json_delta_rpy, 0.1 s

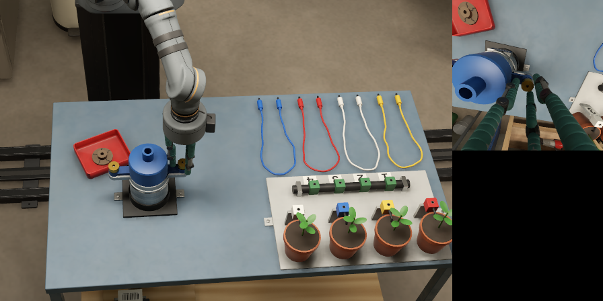R 626 174 148, 0 0 -100, -83 56 0, 35. Camera 1650 99 1634, -58 10 -81, 7 99 7

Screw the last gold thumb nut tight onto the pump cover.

{"arm": {"rotation": {"roll": 0.0, "pitch": 0.0, "yaw": 12.4}}}
